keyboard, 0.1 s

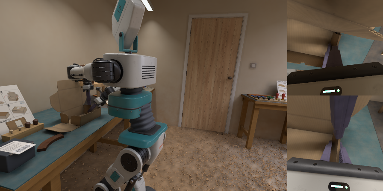R -424 396 1222, -68 70 22, 30 0 95, 24. L -436 338 1228, 3 100 9, -12 -8 99, 0. Base. Camera 434, 1 20 98, 100 -5 0

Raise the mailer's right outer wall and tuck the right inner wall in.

R> x1 L> f3
